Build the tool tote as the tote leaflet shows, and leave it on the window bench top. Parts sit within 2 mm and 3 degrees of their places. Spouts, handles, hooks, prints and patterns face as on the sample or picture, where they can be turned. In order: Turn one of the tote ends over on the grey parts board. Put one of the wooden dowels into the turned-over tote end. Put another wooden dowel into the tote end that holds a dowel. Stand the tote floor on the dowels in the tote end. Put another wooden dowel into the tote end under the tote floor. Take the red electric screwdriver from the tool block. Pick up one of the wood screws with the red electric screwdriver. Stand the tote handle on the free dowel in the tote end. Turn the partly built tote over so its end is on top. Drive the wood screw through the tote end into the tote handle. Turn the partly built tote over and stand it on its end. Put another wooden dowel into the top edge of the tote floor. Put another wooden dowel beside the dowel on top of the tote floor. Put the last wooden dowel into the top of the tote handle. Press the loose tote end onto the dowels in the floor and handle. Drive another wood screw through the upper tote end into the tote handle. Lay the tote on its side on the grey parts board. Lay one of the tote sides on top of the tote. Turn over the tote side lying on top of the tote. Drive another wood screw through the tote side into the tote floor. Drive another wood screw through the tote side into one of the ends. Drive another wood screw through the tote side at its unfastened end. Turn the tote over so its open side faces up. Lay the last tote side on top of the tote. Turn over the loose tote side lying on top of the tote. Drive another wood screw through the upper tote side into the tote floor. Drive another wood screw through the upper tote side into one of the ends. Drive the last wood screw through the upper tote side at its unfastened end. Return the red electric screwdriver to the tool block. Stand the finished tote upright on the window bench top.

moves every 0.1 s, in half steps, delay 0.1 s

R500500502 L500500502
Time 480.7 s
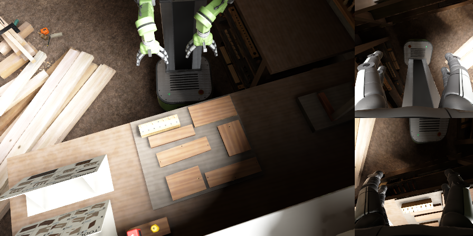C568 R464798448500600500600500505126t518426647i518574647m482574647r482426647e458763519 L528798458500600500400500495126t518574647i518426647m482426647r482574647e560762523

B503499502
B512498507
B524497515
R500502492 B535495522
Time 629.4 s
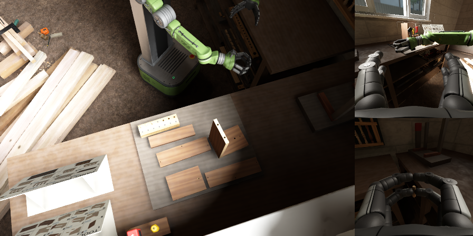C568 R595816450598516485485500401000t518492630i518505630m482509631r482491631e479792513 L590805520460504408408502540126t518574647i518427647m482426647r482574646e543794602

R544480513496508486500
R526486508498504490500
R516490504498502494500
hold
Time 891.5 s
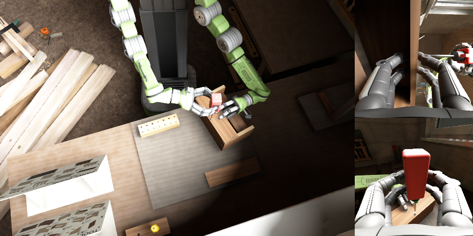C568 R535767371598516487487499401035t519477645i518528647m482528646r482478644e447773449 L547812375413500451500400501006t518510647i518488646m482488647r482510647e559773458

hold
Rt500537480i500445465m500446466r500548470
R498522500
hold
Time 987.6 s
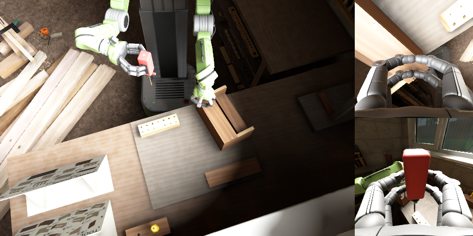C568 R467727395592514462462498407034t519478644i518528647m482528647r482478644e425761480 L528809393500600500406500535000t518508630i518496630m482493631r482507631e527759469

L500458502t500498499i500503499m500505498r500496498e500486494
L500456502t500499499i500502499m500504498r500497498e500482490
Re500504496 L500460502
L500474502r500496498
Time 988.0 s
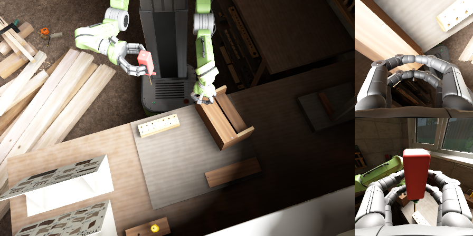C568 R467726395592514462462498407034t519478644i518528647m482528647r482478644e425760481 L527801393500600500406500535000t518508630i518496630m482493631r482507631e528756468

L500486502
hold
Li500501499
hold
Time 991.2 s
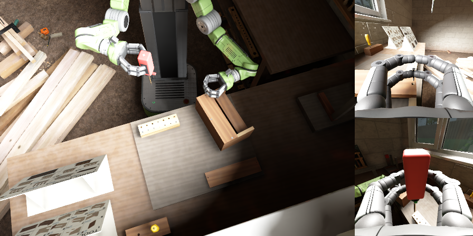C568 R467727395591514462462498408034t519478644i518528647m482528647r482478644e425761480 L530798402411503454454500589000t518509630i518495630m482493631r482507631e537774487

hold
L500498502
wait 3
L500500502
hold
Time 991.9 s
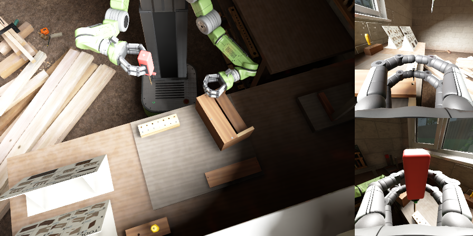C568 R467727395591514462462498408034t519478644i518528647m482528647r482478644e425761480 L530798403411503454454500589000t518509630i518495630m482493631r482507631e536774487

L500504502
L502506502
L502508502
L500508502
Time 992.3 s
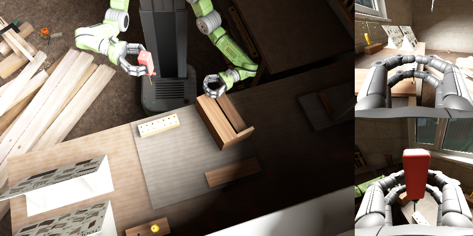C568 R467727395591514462462498408034t519478644i518528647m482528647r482478644e425761480 L530799403411503454454500589000t518509630i518495630m482493631r482507631e537774487

L500510502
L500512502
L500510502
L498508502
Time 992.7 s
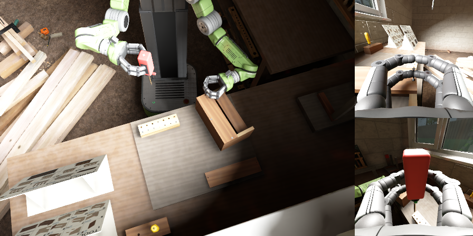C568 R467727395591514462462498408034t519478644i518528647m482528647r482478644e425761480 L530801402411503454454500589000t518509630i518495630m482493631r482507631e537775486

L498506502
L500504502
hold
hold
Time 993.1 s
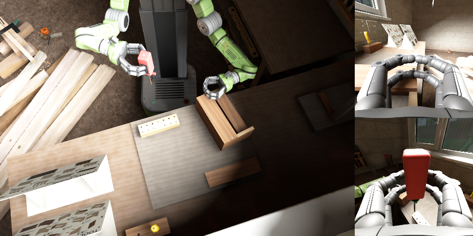C568 R467727395591514462462498408034t519478644i518528647m482528647r482478644e425761480 L530803402411503454454500589000t518509630i518495630m482493631r482507631e538775486

hold
hold
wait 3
Lt500500499i500501499m500502498r500498498
Lt500506500i500493500m500495499r500505499
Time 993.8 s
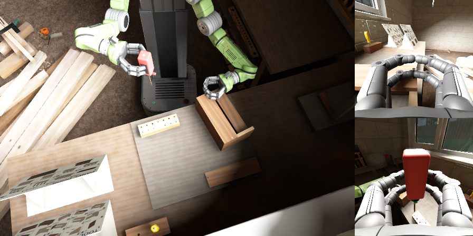C568 R467727395591514462462498408034t519478644i518528647m482528647r482478644e425761480 L530803402411503454454500589000t518509630i518495630m482493631r482507631e538775486

Lt500512502i500485501m500487500r500513500
Lt500513501i500482501m500484500r500515500
hold
Li500493500r500506500
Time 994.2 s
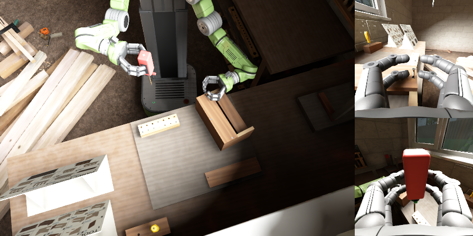C568 R467727395591514462462498408034t519478644i518528647m482528647r482478644e425761480 L530803402411503454454500589024t518521631i518481631m482481630r482519630e538775486

hold
hold
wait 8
L500498504
L502498506
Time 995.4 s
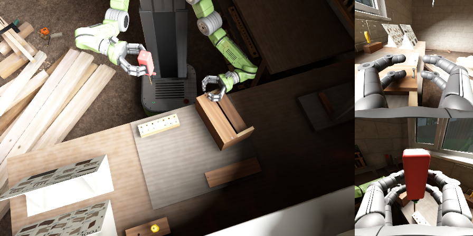C568 R467727395591514462462498408034t519478644i518528647m482528647r482478644e425761480 L530803402411503454454500589030t518523631i518477631m482477630r482523630e538775486

L508496508
L514496510
L524496512
L532494519
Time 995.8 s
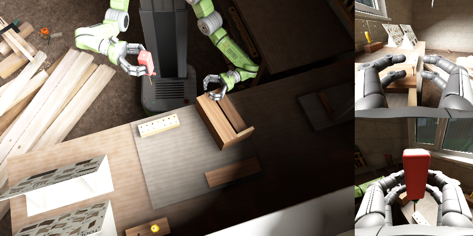C568 R467727395592514462462498407034t519478644i518528647m482528647r482478644e425761480 L532803404411503454454500589030t518523631i518477631m482477630r482523630e538775486

L544492525
L557490533
L567488537
L567488537
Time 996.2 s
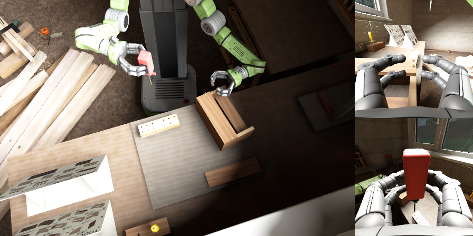C568 R467727395592514462462498407034t519478644i518528647m482528647r482478644e425761480 L543801409412503453453500588030t518523631i518477631m482477630r482523630e542773485

L557490533
L542492525
Re500502498 L522494514e522478492
L508496506e512486494
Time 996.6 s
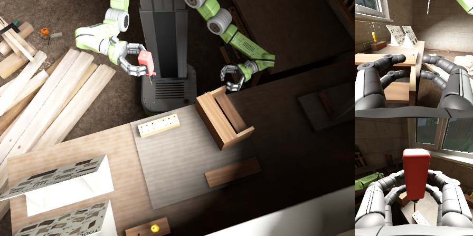C568 R467727395591514462462498407034t519478644i518528647m482528647r482478644e425761480 L554800415412503453453500588030t518523631i518477631m482477630r482523630e549770483

Le504494498
hold
hold
Lt500502502i500498502m500498502r500502502
Lt500512511i500487511m500488511r500513511
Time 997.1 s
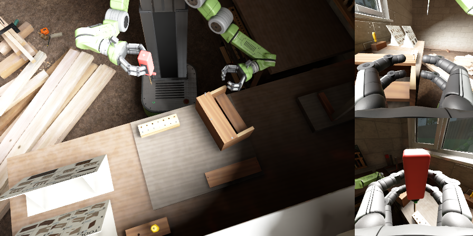C568 R467727395591514462462498408034t519478644i518528647m482528647r482478644e425761480 L555799415411503454454500589030t518523631i518477631m482477630r482523630e550768483

Lt500527516i500469517m500469517r500531517
Lt500538513i500461514m500461514r500540514
Lt500538505i500466506m500466506r500534506
Lt500525500i500477500m500477500r500524500
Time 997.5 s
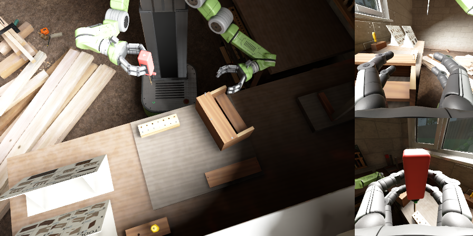C568 R467727395591514462462498408034t519478644i518528647m482528647r482478644e425761480 L555799415411503454454500589084t518549647i518449647m482449647r482550647e550768483

hold
Li500495499
hold
R506502504500496500500
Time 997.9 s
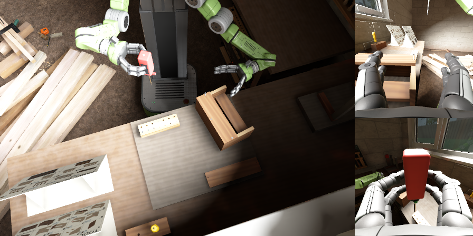C568 R467727395591514462462498408034t519478644i518528647m482528647r482478644e425761480 L555799415411503454454500589126t518574647i518426647m482426647r482574647e550768483

R520510504500492500500
R542524505500482500500
R568538507500474500500
R588550510500468500500
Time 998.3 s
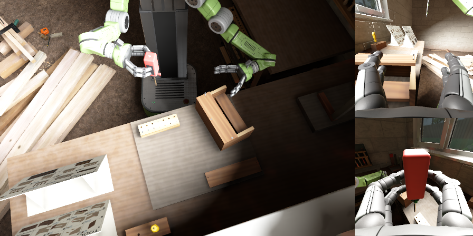C568 R474730395595514471471498404034t519478644i518528647m482528647r482478644e426762479 L555799415411503454454500589126t518574647i518426647m482426647r482574647e550768483

R598554510500466500500
R602556512500468500500
R602556514500470502500
R600556516500472502500
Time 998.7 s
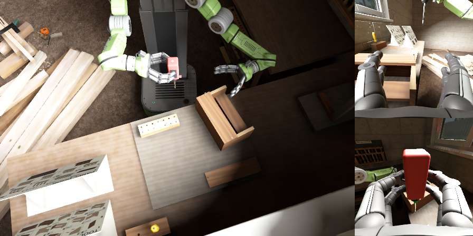C568 R495743397599514494494499400034t519478644i518528647m482528647r482478644e429763473 L555799415411503454454500589126t518574647i518426647m482426647r482574647e550768483

R596554518500472500500
R590552518500476500500
R580546515500480500500
R566538515498486500500
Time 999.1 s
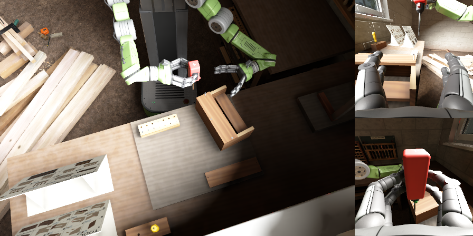C568 R513753401598515511512499401034t519478644i518528647m482528647r482478644e435764466 L555799415411503454454500589126t518574647i518426647m482426647r482574647e550768483

R550530513498490500500
R538522511500494502500
R532518511500496502500
R524514508
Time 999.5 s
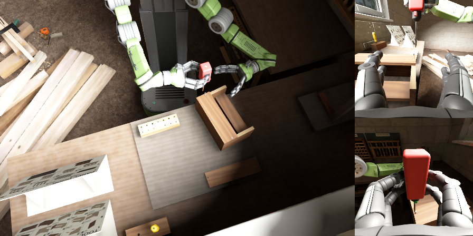C568 R526761403597516520521499402034t519478644i518528647m482528647r482478644e440764463 L555799415411503454454500589126t518574647i518426647m482426647r482574647e550768483

R514510506500498500500
R506502504
R502498504
hold
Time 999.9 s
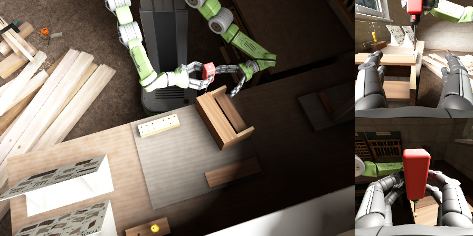C568 R530763404596516522522499402034t519478644i518528647m482528647r482478644e442764462 L555799415411503454454500589126t518574647i518426647m482426647r482574647e550768483

hold
hold
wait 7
R494498502
hold
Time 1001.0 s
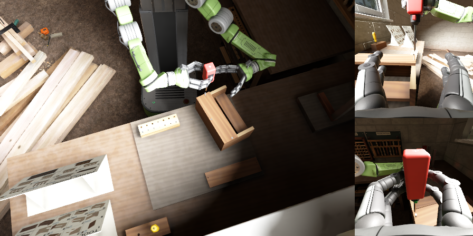C568 R530763404596516522522499402034t519478644i518528647m482528647r482478644e442764462 L555799415411503454454500589126t518574647i518426647m482426647r482574647e550768483

hold
Rt499536480i501445465m501446466r501548468
hold
hold
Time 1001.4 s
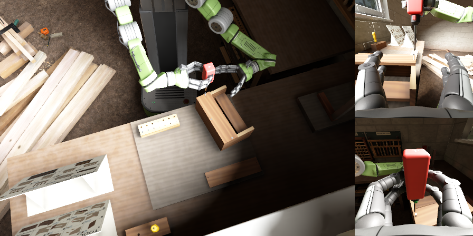C568 R529763404596516522522499402034t519478644i518528647m482528647r482478644e441764462 L555799415411503454454500589126t518574647i518426647m482426647r482574647e550768483

hold
R498500502
R498504500
R498506498
R496508500
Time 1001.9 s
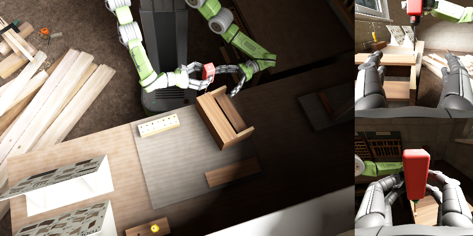C568 R529764404596516522522499402034t518478644i518528647m482528647r482478644e442764462 L555799415411503454454500589126t518574647i518426647m482426647r482574647e550768483

R496508502
R496508502
R498506502
hold
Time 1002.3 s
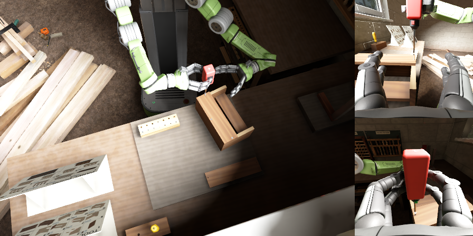C568 R529766403596516522522499402034t518478644i518528647m482528647r482478644e441764462 L555799415411503454454500589126t518574647i518426647m482426647r482574647e550768483

R498502502
R498502502
R500502504
hold
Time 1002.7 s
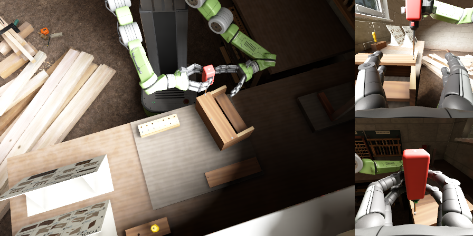C568 R529766403596516522522499402034t518478644i518528647m482528647r482478644e442764461 L555799415411503454454500589126t518574647i518426647m482426647r482574647e550768483

R502502504
hold
hold
hold
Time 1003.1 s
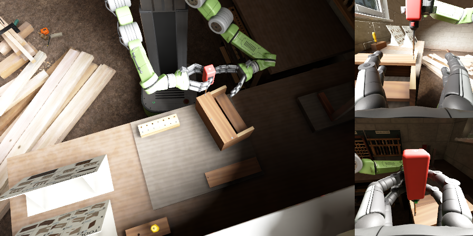C568 R530766403596516522522499402034t518478644i518528647m482528647r482478644e442764461 L555799415411503454454500589126t518574647i518426647m482426647r482574647e550768483

hold
hold
hold
hold
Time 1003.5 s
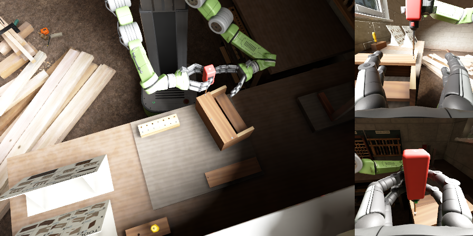C568 R530766403596516522522499402034t518478644i518528647m482528647r482478644e442764462 L555799415411503454454500589126t518574647i518426647m482426647r482574647e550768483

hold
hold
hold
R500500504
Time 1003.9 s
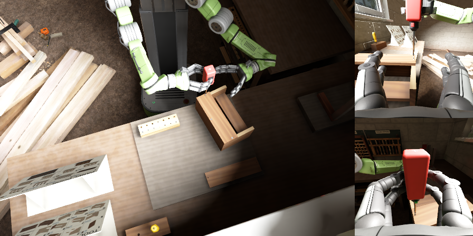C568 R530767403596516522522499402034t518478644i518528647m482528647r482478644e442764462 L555799415411503454454500589126t518574647i518426647m482426647r482574647e550768483

hold
R500502504
R498504502
R498506502
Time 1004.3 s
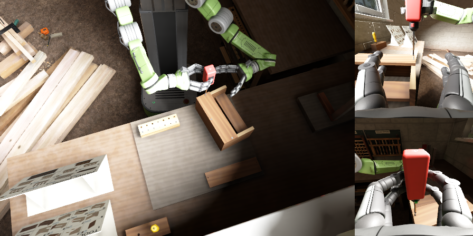C568 R530767404596516522522499402034t518478644i518528647m482528647r482478644e442764462 L555799415411503454454500589126t518574647i518426647m482426647r482574647e550768483

R498508502
R498510502
R498512502
hold
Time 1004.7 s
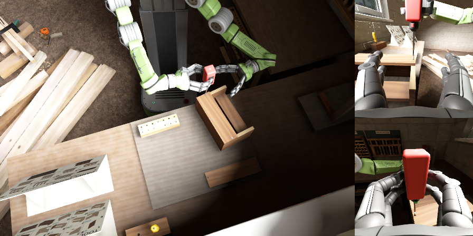C568 R530767404596515522522499402034t518478644i518528647m482528647r482478644e442764461 L555799415411503454454500589126t518574647i518426647m482426647r482574647e550768483

R498514502
hold
R500516502
hold
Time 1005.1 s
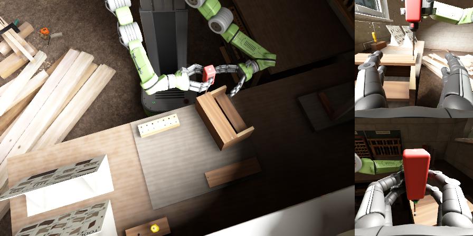C568 R530767403596515522522499403034t518478644i518528647m482528647r482478644e442764461 L555799415411503454454500589126t518574647i518426647m482426647r482574647e550768483

R500516504
R498516502
hold
hold
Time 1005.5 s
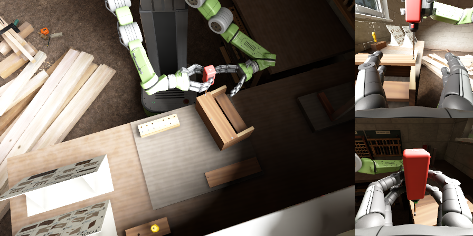C568 R530768403596515522522499403034t518478644i518528647m482528647r482478644e442764461 L555799416411503454454500589126t518574647i518426647m482426647r482574647e550768483

hold
hold
hold
hold
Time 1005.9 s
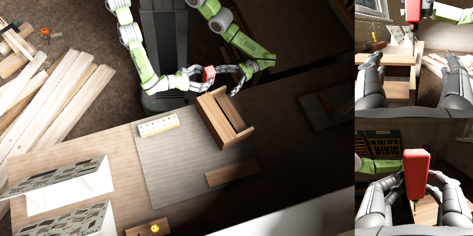C568 R530768403596515522522499403034t518478644i518528647m482528647r482478644e442764461 L555799415411503454454500589126t518574647i518426647m482426647r482574647e550768483

hold
hold
hold
hold
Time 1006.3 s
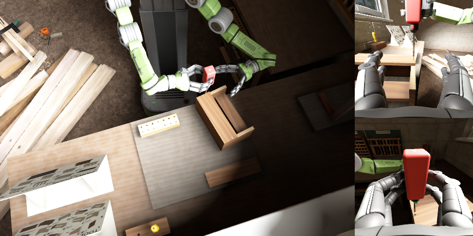C568 R530768403596515522522499403034t518478644i518528647m482528647r482478644e442765461 L555799415411503454454500589126t518574647i518426647m482426647r482574647e550768483

hold
hold
hold
R496518504
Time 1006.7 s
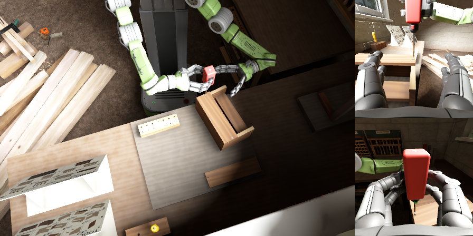C568 R530768403596515522523499403034t518478644i518528647m482528647r482478644e442765461 L555799415411503454454500589126t518574647i518426647m482426647r482574647e550768483

R494526506
R494534506
R498542504i500445464m500446465r500548470
R500544502
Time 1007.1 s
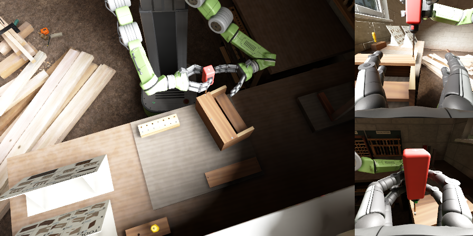C568 R529769404597514522522498403034t518478644i518528647m482528647r482478644e442765461 L555799416411503454454500589126t518574647i518426647m482426647r482574647e550768483

hold
R500542502
hold
hold
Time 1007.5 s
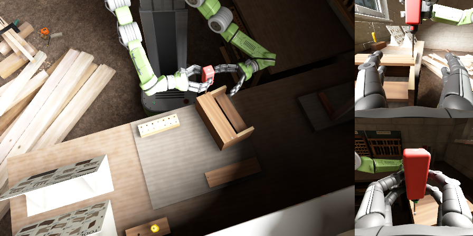C568 R529769404597514522522497403034t518478644i518528647m482528647r482478644e442765461 L554799416411503454454500589126t518574647i518426647m482426647r482574647e550768483

hold
hold
hold
hold
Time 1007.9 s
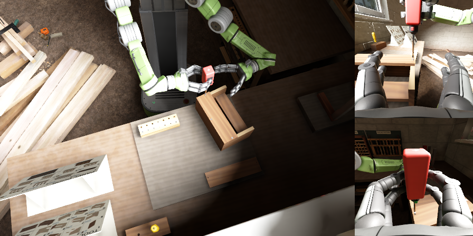C568 R529769404597514522523497403034t518478644i518528647m482528647r482478644e442765461 L554799416411503454454500589126t518574647i518426647m482426647r482574647e550768483

hold
hold
hold
R500538504
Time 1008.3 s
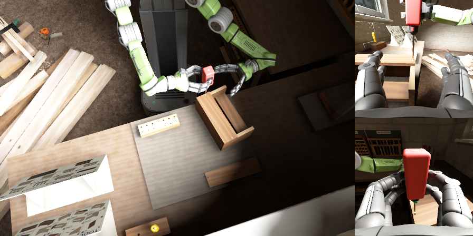C568 R529770404597514522523497403034t518478644i518528647m482528647r482478644e442765461 L554799416411503454454500589126t518574647i518426647m482426647r482574647e550768483

hold
hold
hold
R500538502
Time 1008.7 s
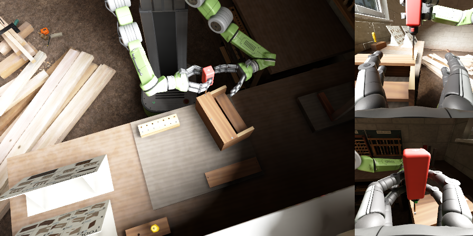C568 R529770404597514522523497403034t518478644i518528647m482528647r482478644e442765461 L554799416411503454454500589126t518574647i518426647m482426647r482574647e550768483

hold
L500502498
hold
R500538502
